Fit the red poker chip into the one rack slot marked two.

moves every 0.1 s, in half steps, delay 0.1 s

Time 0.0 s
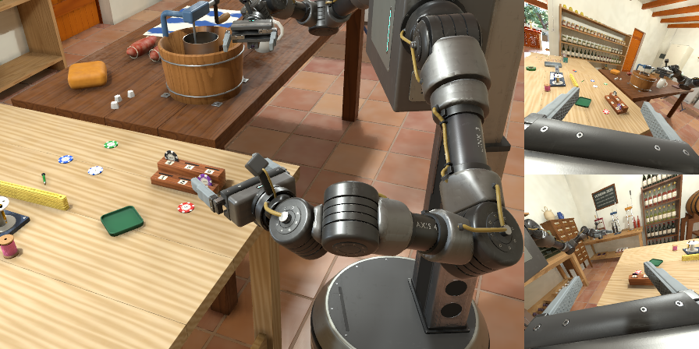C534 R485632593492507401400503508110e543647694 L480632447444507583583498556110e578643410

hold
B500500505
B500500519
L502500498 B500500538
R501500496 B500500555
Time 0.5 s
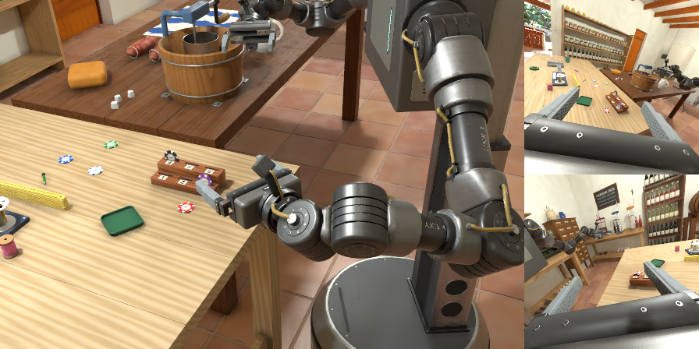C534 R484632589495507400400503505110e540647693 L484632444441507581581498559110e580643410

B500500563
R501498496 L503500497 B500500564
B500500559
R499500502 B500500547
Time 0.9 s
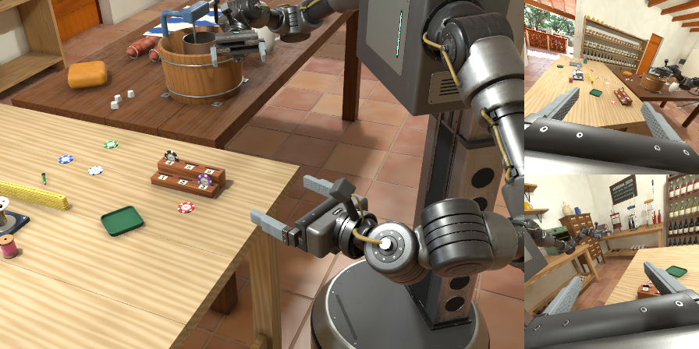C534 R480632568513507401401503488110e518648681 L506632425428507569569498572110e606643409

B500500531
L496500503
R500500504 L494500503
hold
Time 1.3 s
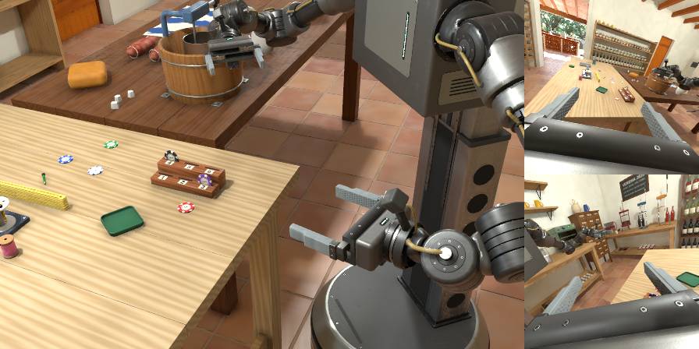C534 R480632559520507402402503480110e506648673 L516632418423507563563498577110e620643411

hold
hold
hold
L484510521497498496460
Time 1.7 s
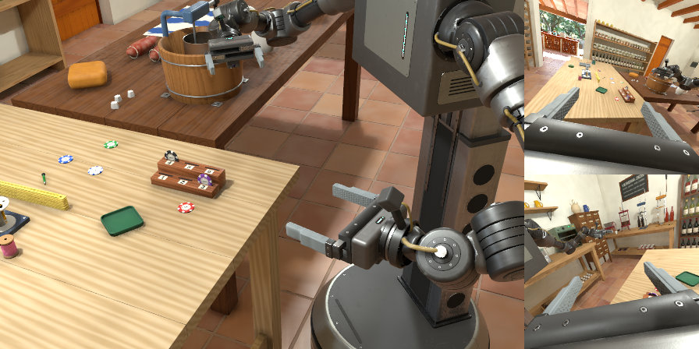C534 R480632560520507402402503480110e507647673 L515632419423507564564498577110e619643411

L465522545493498492460
L448534570490496485460
L440538579489496483468
L435542586489496483500
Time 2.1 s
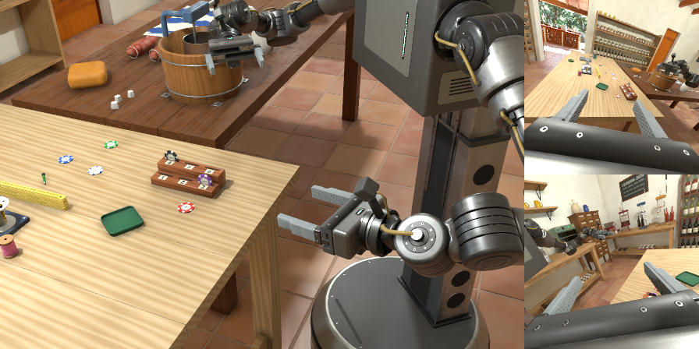C534 R480632560520507402402503480110e507647673 L507637430423517562562497578066e615646412

L434544587486496484500e439526509
L434544587486494484500e431526511
L436544588487494482500e425526515
L437544587487494482500
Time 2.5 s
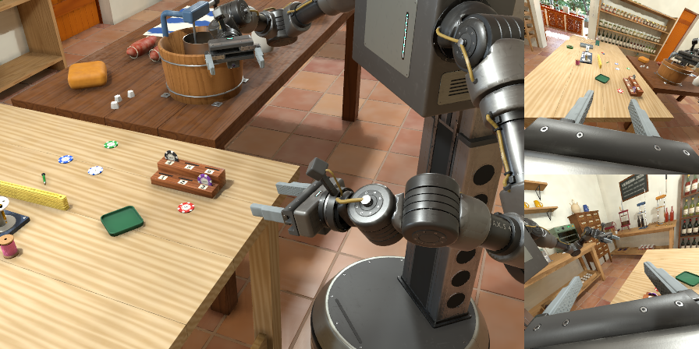C534 R480632560520507402402503480110e507647673 L494646446424530557559497581063e602651414

L437544587487496482500
L435544586487496482500
L434544587487496482500
L437544587486494484500
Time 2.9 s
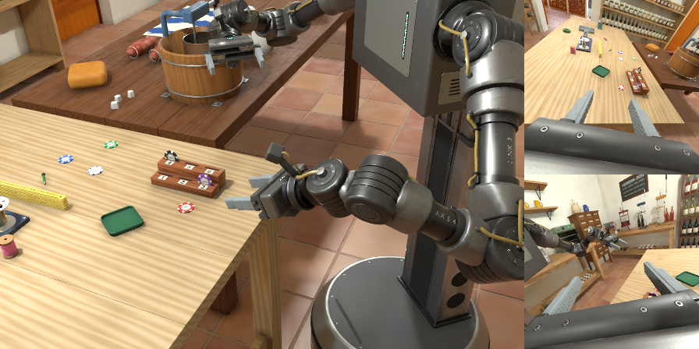C534 R480632560520507402402503480110e507647673 L483653461426542553557496582063e589654416

L437544587486494484500
L437542587487494482500e396496538
L437542587487496482500e394488544
L438542585487496482500e397486550
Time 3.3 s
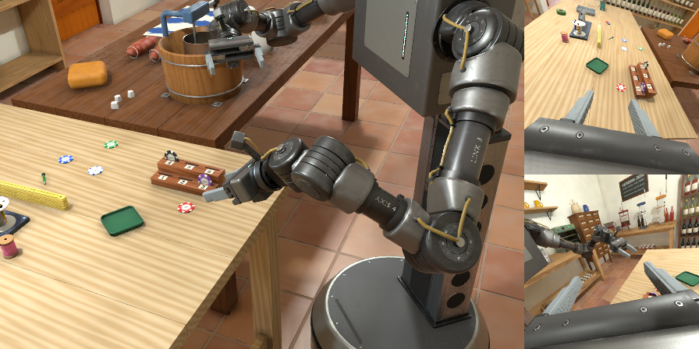C534 R480632560520507402402503480110e507647673 L470662477430554546554497584063e569656424

L439542586487496482500e399478551
L439542586487494482500e398474557
L438542585486494484500
L438542585486494484500
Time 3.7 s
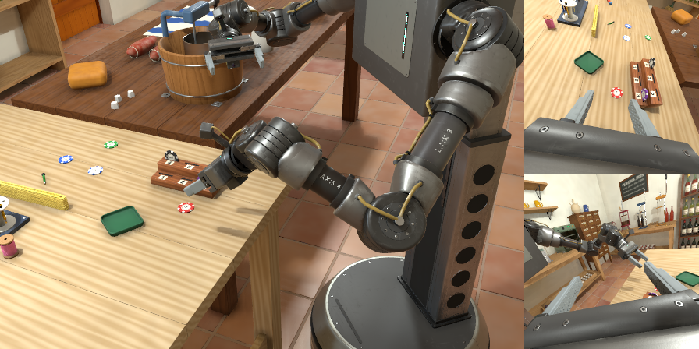C534 R480632560520507402402503480110e507647673 L458670493436566539551498586063e550652433

L440544579486496484500
L458550559491496486500
L474556536495498493500
L491550513
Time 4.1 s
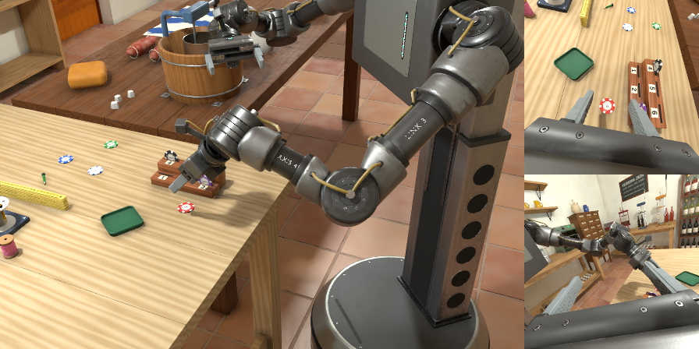C534 R480633560520507402402503480110e507647673 L447680508442575532549500587063e533650449

L499534502
L501520498
L500510500
L500504500
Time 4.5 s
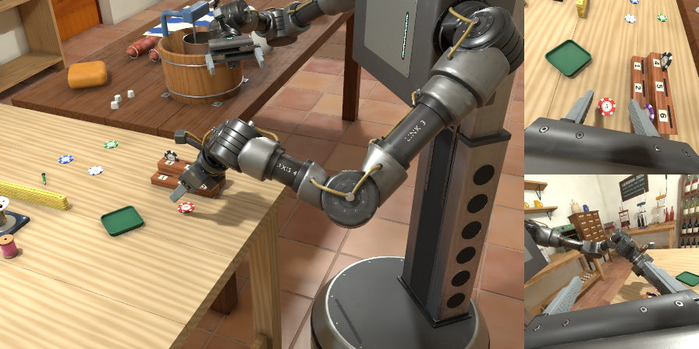C534 R480632560520507402402503480110e507647673 L447685508442575532548500587063e535652450

hold
hold
hold
hold
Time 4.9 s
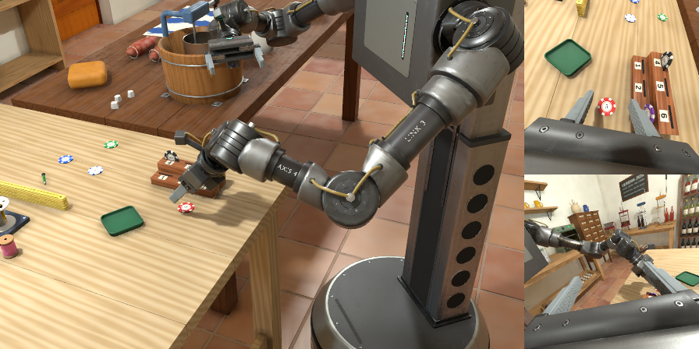C534 R480632560520507402402503480110e507647673 L447686508442575532548500587063e535652450

L499524497500500500491
L498546495
L500552496
L499536497
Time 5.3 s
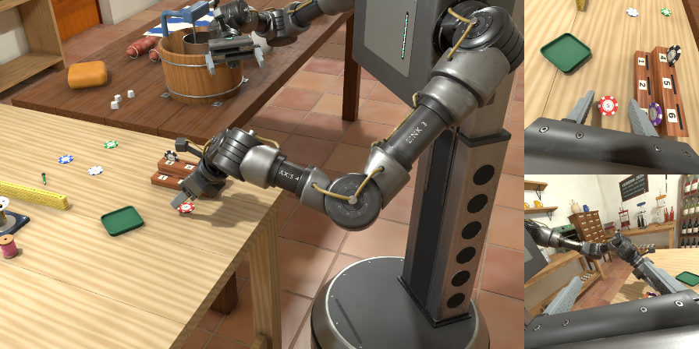C534 R480632560520507402402503480110e507647673 L447691508442575532549500587054e536654450

L500524500
L500518500
L500508500
hold
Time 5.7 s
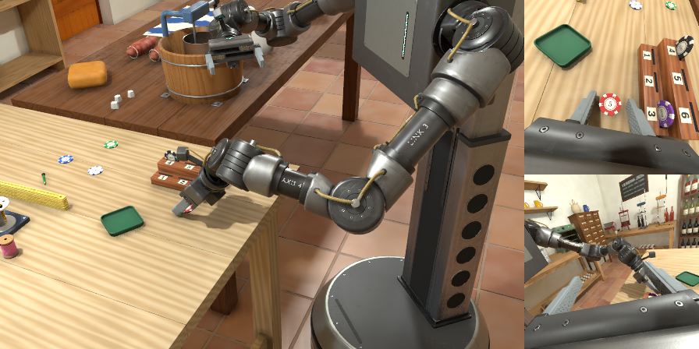C534 R480632560520507402402503480110e507647673 L447695507442575532549500587054e538656451

hold
L501506498499500497460
L501506498499500497460
L500506500498500499460
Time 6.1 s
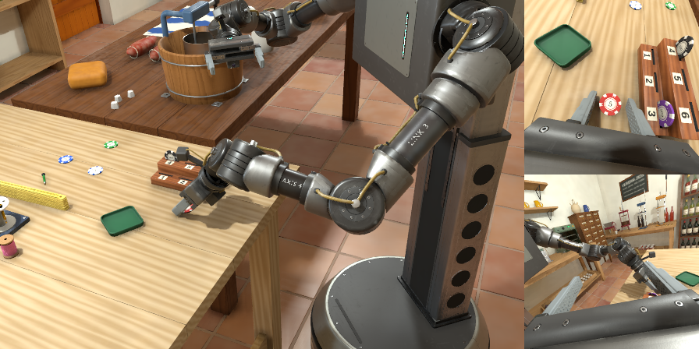C534 R480632560520507402402503480110e507647673 L447695507442575532548500588045e538656450

L499506502500500500461
hold
hold
R498494490504494509460 L501478503504502497500e495494502
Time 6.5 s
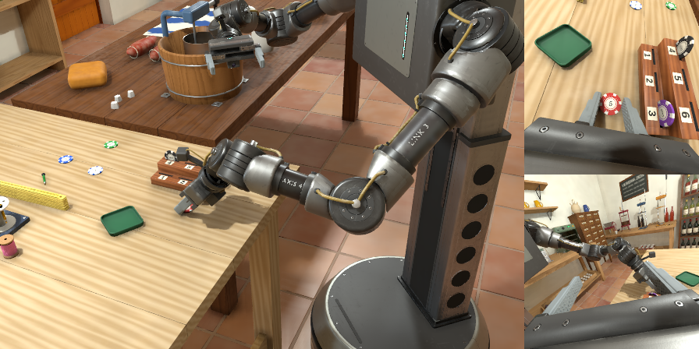C534 R480632560520507402402503480110e507647673 L447695507442575532548500588038e538656450

R498490478508490515460 L503448504509504496500e486482497
R497484467512484524460 L502416505517508498500e479470489
R500482462515482528460 L509408505521512495500e479464484
R500478462516480531460 L520412510525514495500e485468481
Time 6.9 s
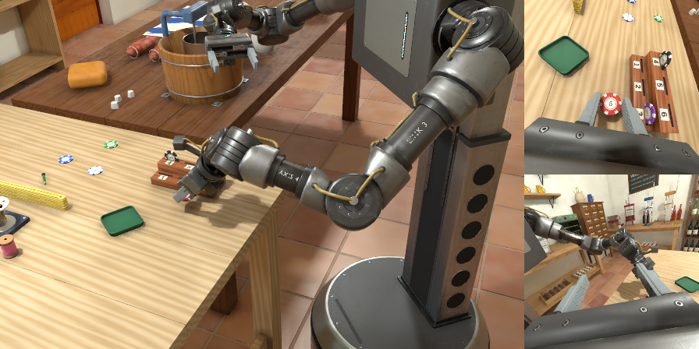C534 R480630555527516405405491471070e497643667 L448683508445573541552492585038e536652449

R498478461517480532460 L529418513531516493500e495468470
R498480461516480531460 L536428517535518493500e504474462
R498480461516480531469 L541432517538520493500e510474455
R498482461516480531500 L545434517538520493500e513478457
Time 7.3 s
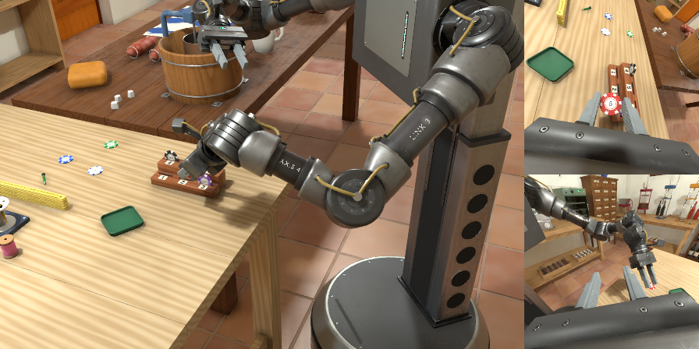C534 R480627548534530411412478459033e487636659 L453670511452565559559475577038e535647444

R495480461516482531500 L545434517538520493500
R495480461516482531500e448424444 L547432518540522492500
R495480461517480532500e453412448 L547432518540522492500e516492474
R494480463516480533500e458402451 L548432516539520494500e516494474
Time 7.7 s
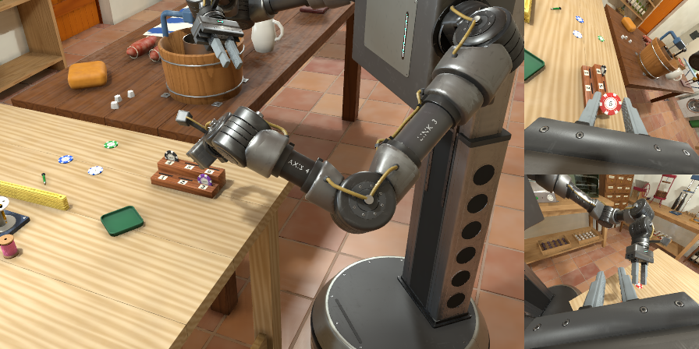C534 R479622540537548420426464444024e474619645 L462656515466548581567452557038e539645437

R495480461516480531500e465402450 L546432515538520493500
R495478461516482531500e472400449 L546432515538520493500
R496482464516482531500e479402449 L544432514538520493500
R499494463514482530500e484416449 L547434513539520494500
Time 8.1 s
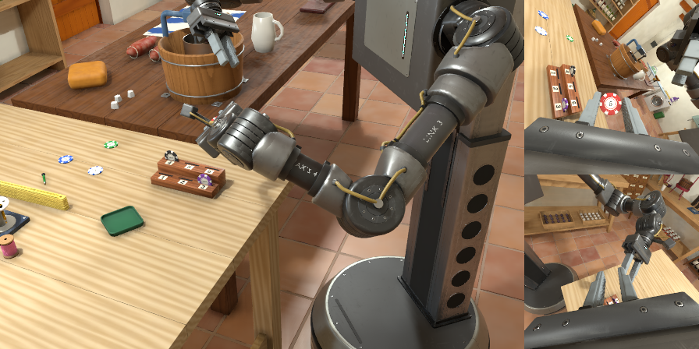C534 R478619533536561429440457432024e469605638 L470644517477530593570439537038e540644435

R505512460512484524500e490436450 L545434512538520493500
R510528460509488521500e492458460 L540442510533518493500
R512536464508490515500e494466468 L532446508530514495500
R512532477506494510500e497484476 L524466506520510497500
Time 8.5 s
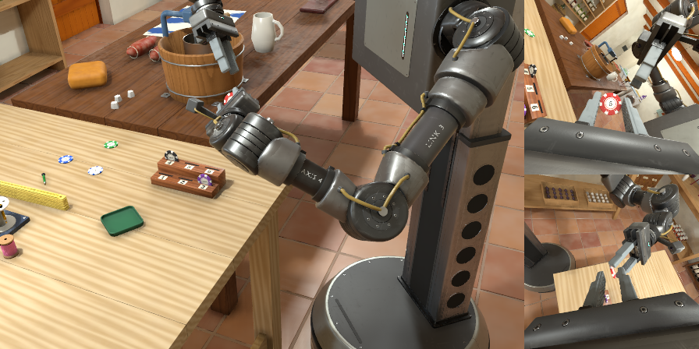C534 R479622526532572438455454424024e467592628 L478632519489508599570430513038e542648436

R507520486 L515478506513506498500
R505510494501500503500 L507488504
R502508496
L500498500502500501500
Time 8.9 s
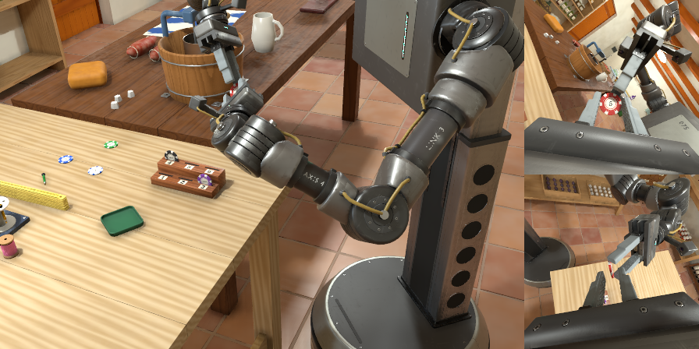C534 R480626523530574440458454422024e466590624 L481628520493500600570428505038e543650438

L500500500
hold
hold
hold
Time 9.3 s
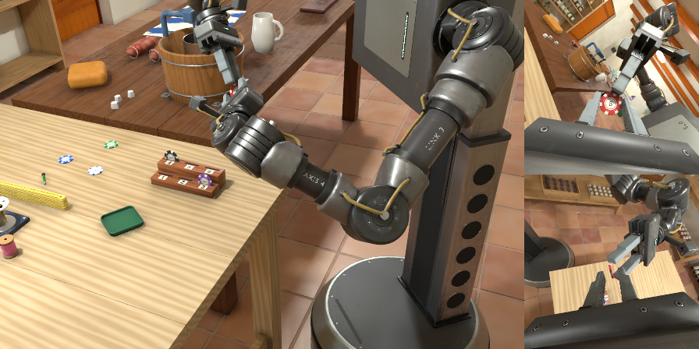C534 R480626523530574440458454422024e466590624 L481628520493500600570429505038e543651438

R504502497500498500496
R507504495500498500490
hold
R504502497
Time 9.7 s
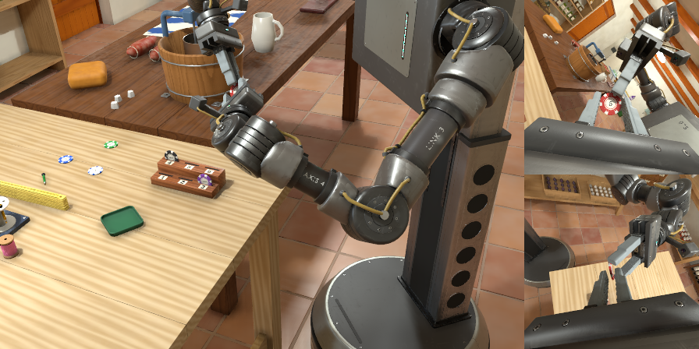C534 R481627522531574440458454422014e466590624 L481628520493500600570429505038e543651438

hold
R502500501500500500486
hold
R500500500
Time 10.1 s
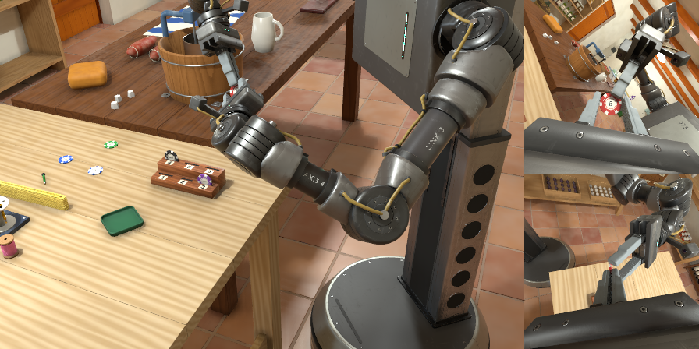C534 R481627522531574440458454422003e466591623 L481628520493500600570429505038e543651438

hold
hold
hold
L500500500500500500518
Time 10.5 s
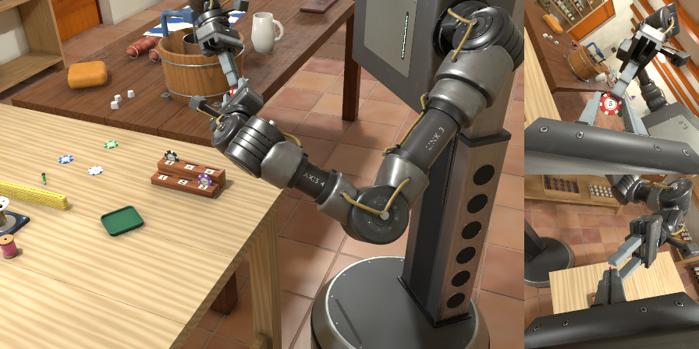C534 R481627522531574440458454422002e466591623 L481628520493500600570429505038e543651438

hold
hold
hold
R495496504 L508506493
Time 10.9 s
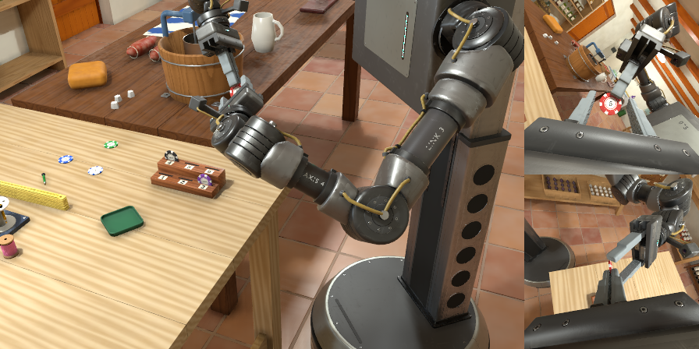C534 R481627522531574440458454422002e466591623 L481628520493500600570429505056e543651438

R489488512 L519516481
R476490519504500502500 L531528467
R467502521511502506500 L540534458
R457526518520502508500e503454486 L542538454
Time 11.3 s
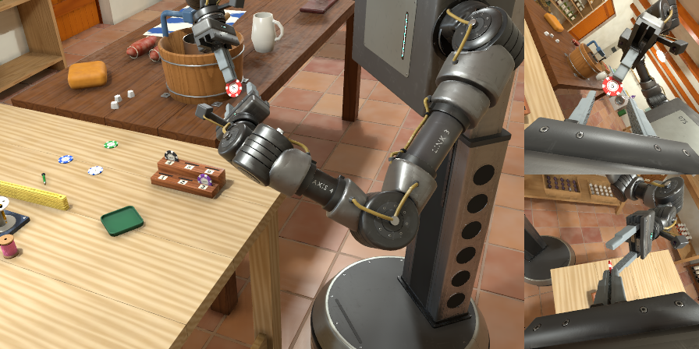C534 R477626525530576442459455421002e467588625 L486633515493500600570429505056e550653434

R450548510528502512500e504438466 L538534457
R443564506533504515500e505436451 L529528466
R441568505536504517500e507444436 L520518479
R440568507535504519500e509452423 L510510489
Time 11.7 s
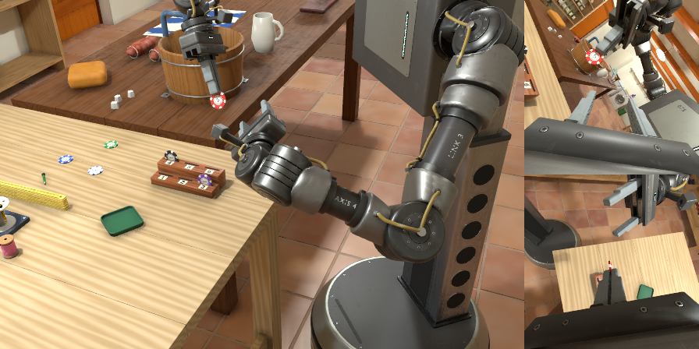C534 R468635527523586455460467415002e467580619 L492638508493500600570429505056e557655430

R441566505535504519500e512456416
R441568505535504519500e516466409
R441566505536504517500e521472400
R441566505536504517500e523486395
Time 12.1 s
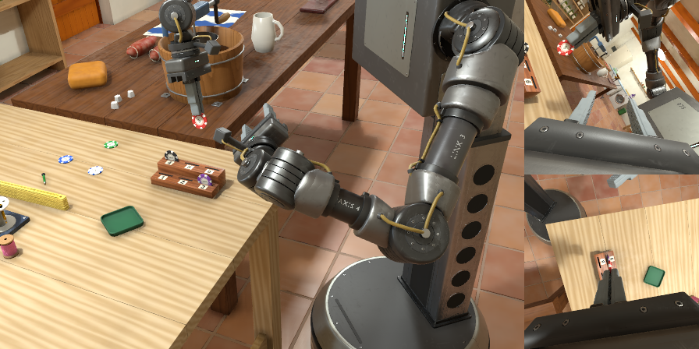C534 R457648528512596477461483410002e469572604 L492639508493500600570429505056e558655429

R443566506534504518500
R453566505530502516500
R469568504520502510500
R486558502511502506500
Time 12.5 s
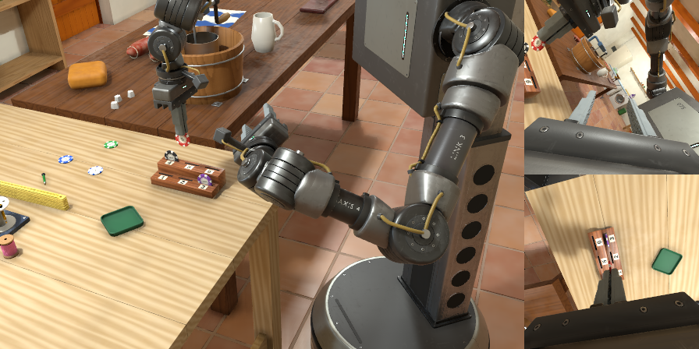C534 R447660529502600497460498408002e474572585 L492639508493500600570429505056e558655429

R495546502
R500528500
R503516499
hold
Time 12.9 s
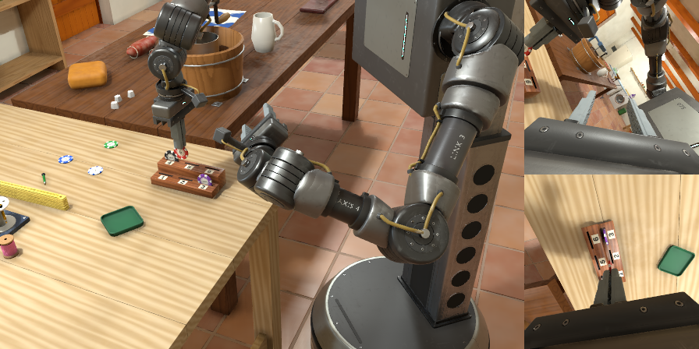C534 R445668529500600500459500409002e474578580 L492639508493500600570429505056e558655429

R500502500
hold
hold
R502522501
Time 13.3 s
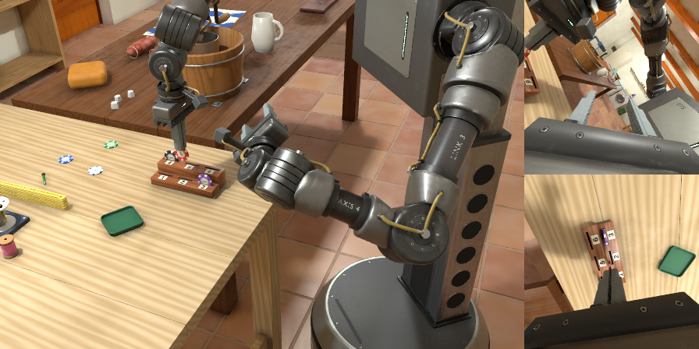C534 R445669529500600500459500409002e474578580 L492639508493500600570429505056e558655429

R502544501
R502556501
R499550502 L500500500
R500538500
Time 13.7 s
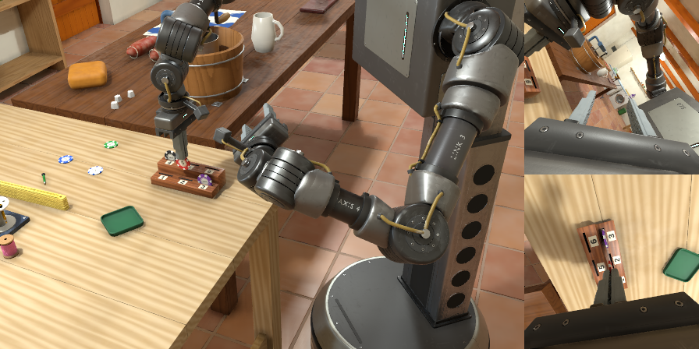C534 R446677529500600500459500409002e473583579 L492639508493500600570429505056e558655429

R500526500
R500514500
R500506500
hold
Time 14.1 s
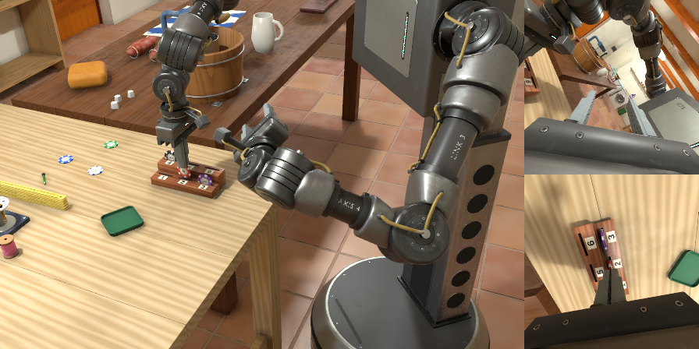C534 R445681529500600500459500409002e473587579 L493639508493500600570429505056e558655429

hold
hold
hold
hold
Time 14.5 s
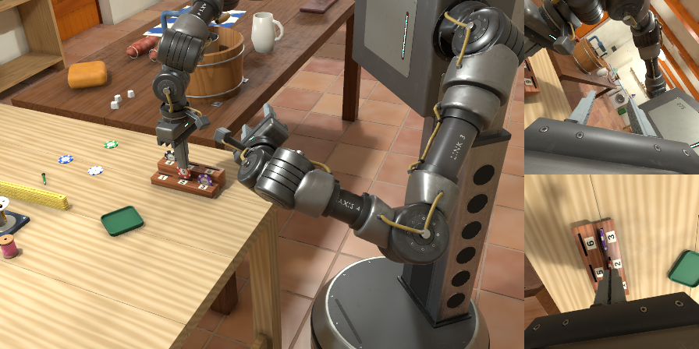C534 R445682529500600500459500409002e473587579 L493639508493500600570429505056e558655429

R502504501
R502508501
R502510501
R500508500
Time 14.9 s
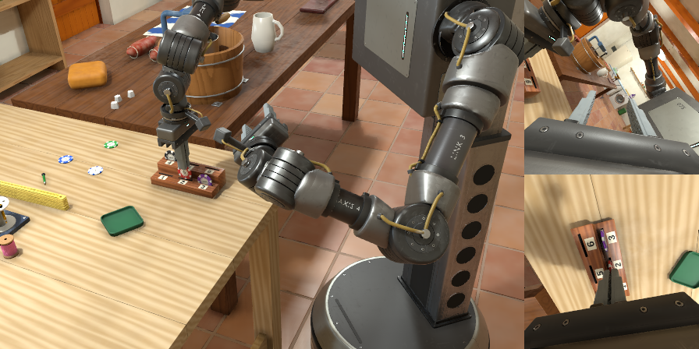C534 R446682529500600500459500409002e473587579 L493639508493500600570429505056e558655429

R500506500
hold
hold
hold
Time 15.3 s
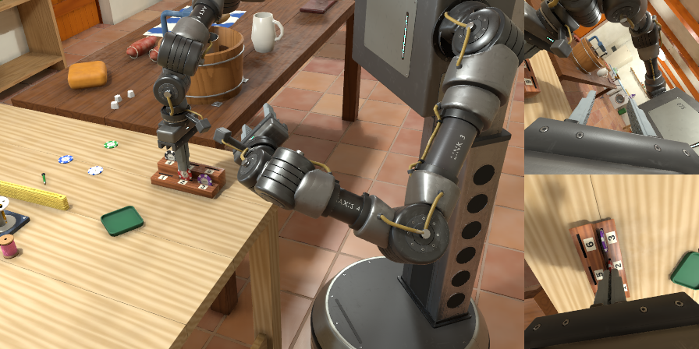C534 R446684529500600500459500409002e473588578 L493639508493500600570429505056e558655429

R500504500
R500508500
R500510500
R499506502
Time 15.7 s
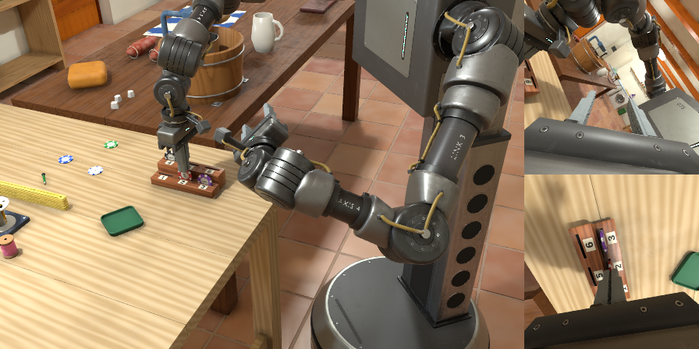C534 R446685529500600500459500409002e473589578 L493639508493500600570429505056e558655429

R499504502
hold
hold
hold
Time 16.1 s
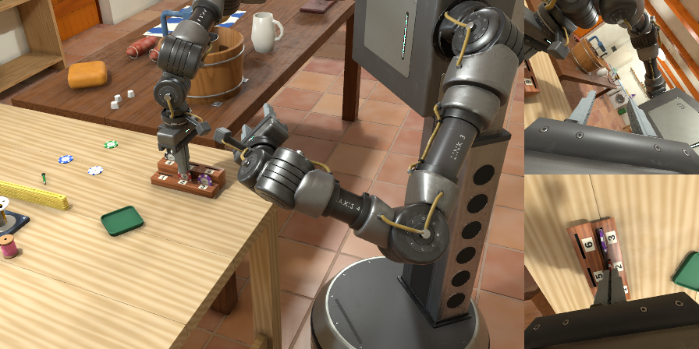C534 R445685529500600500459500409002e473590578 L493639508493500600570429505056e558655429

R500498500500498500512
hold
hold
R502500501
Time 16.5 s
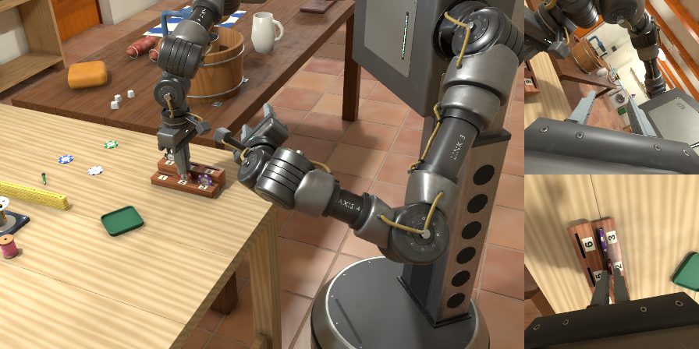C534 R445685529500600500460500408014e473589578 L493639508493500600570429505056e558655429

R502492501500500500536
R500474500
R504456502
R509446505
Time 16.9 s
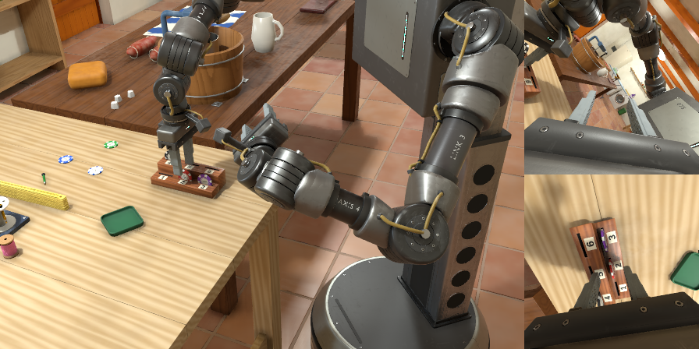C534 R445682529500600500460500408049e473588579 L492639508493500600570429505056e558655429

R519444515
R534446525
R541452533
R546460533
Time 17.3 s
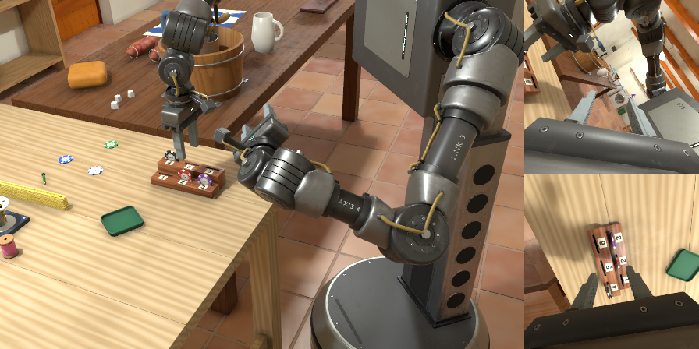C534 R450672532500600500460500408050e472580584 L493639508493500600570429505056e558655429

R536470526
R525480517
R513490509
hold
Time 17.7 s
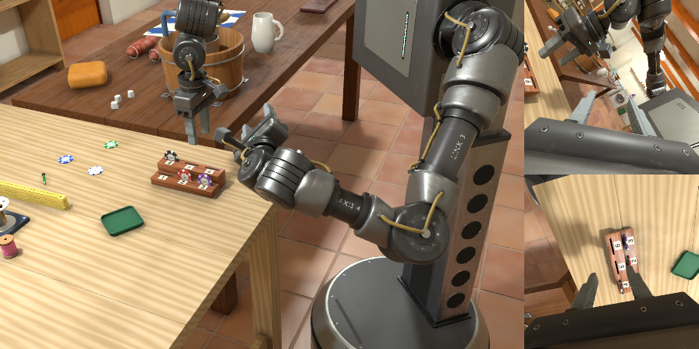C534 R456667537500600500460500408050e471574592 L493639508493500600570429505056e558655429

hold
hold
hold
hold
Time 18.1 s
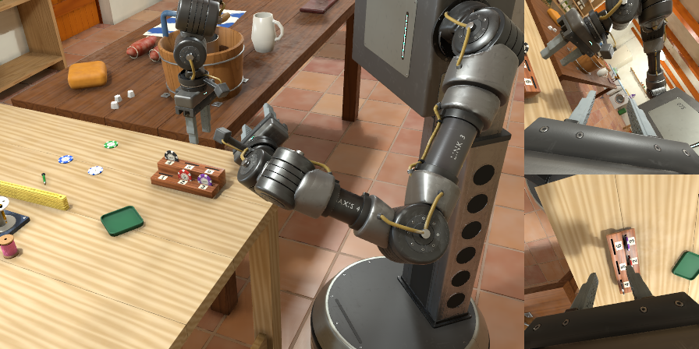C534 R457666537500600500460500408050e471574592 L493639508493500600570429505056e558655429

hold
hold
hold
hold
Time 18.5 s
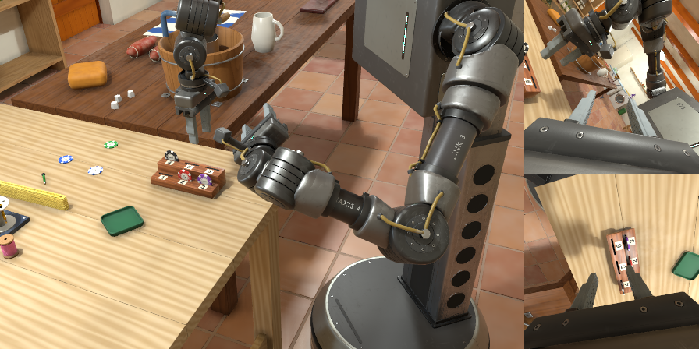C534 R457666537500600500460500408050e471574592 L493639508493500600570429505056e558655429

hold
hold
hold
hold
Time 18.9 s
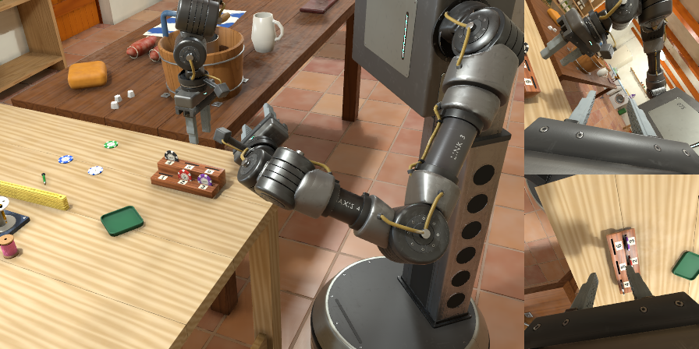C534 R457666537500600500460500408050e471574592 L493639508493500600570429505056e558655429

hold
hold
hold
hold
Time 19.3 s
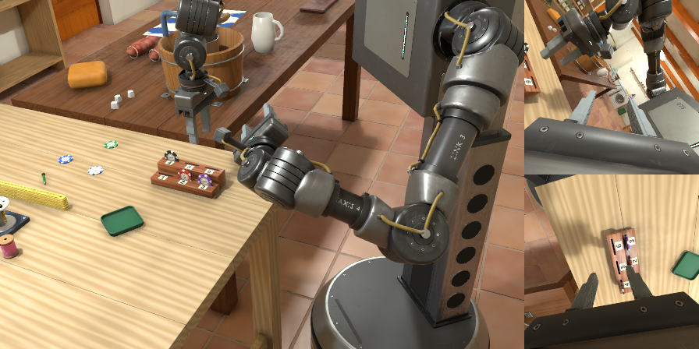C534 R457666537500600500460500408050e471574592 L493639508493500600570429505056e558655429

done
